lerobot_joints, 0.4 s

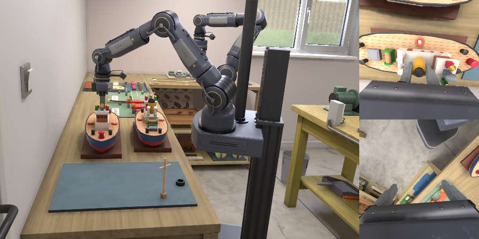R joints -9 -23 -28 108 -30 86 8, 227 -421 324, 0 1 -100, 43 90 1, 110. L joints -18 45 -19 77 -8 61 28, 560 170 160, 0 0 -100, -34 94 0, 30. Torso joints 554. Base. Camera 4 1571 563, 15 -95 -28, -98 -17 6
{"right_j1.pos": -9.1, "right_j2.pos": -23.2, "right_j3.pos": -28.5, "right_j4.pos": 108.3, "right_j5.pos": -29.6, "right_j6.pos": 86.0, "right_j7.pos": 7.8, "right_grip.pos": 100, "left_j1.pos": -18.2, "left_j2.pos": 45.3, "left_j3.pos": -18.6, "left_j4.pos": 76.8, "left_j5.pos": -7.6, "left_j6.pos": 61.3, "left_j7.pos": 28.4, "left_grip.pos": 27, "t1.pos": 553.5, "forward.pos": 0.0, "left.pos": 0.0, "turn_left.pos": 0.0}

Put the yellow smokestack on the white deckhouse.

{"right_j1.pos": -9.1, "right_j2.pos": -23.1, "right_j3.pos": -28.4, "right_j4.pos": 108.2, "right_j5.pos": -29.5, "right_j6.pos": 86.1, "right_j7.pos": 7.8, "right_grip.pos": 100, "left_j1.pos": -18.2, "left_j2.pos": 45.4, "left_j3.pos": -18.6, "left_j4.pos": 76.6, "left_j5.pos": -7.7, "left_j6.pos": 61.5, "left_j7.pos": 28.5, "left_grip.pos": 39, "t1.pos": 553.1, "forward.pos": 0.2, "left.pos": 0.0, "turn_left.pos": 0.0}
